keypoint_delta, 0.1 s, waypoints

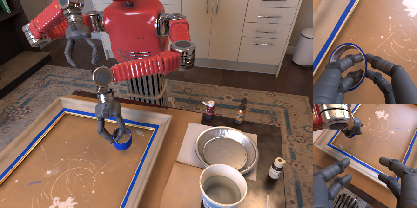R -315 431 790, 11 85 -52, -98 0 -21, 55, tips 18 -36 147, 18 35 146, -18 35 147, -18 -36 146. L -206 635 570, 6 91 -42, -99 0 -14, 0, tips 19 7 145, 18 -9 146, -18 -8 146, -18 7 145. Camera 714, -5 64 76, 100 7 0

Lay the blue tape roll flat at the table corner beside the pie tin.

R501500500495499498504499500t500500500i500500500m500501500r500500500 L515494500t500478487i500532479m500532479r500469480
